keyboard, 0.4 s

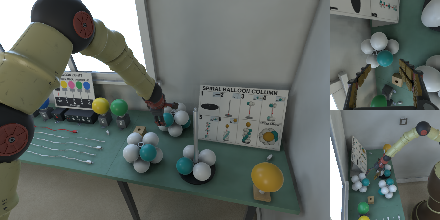R -72 633 801, 7 83 55, -21 56 -80, 89. Camera 822, -6 60 80, 99 10 0

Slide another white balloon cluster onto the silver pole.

> d1 f3 w3
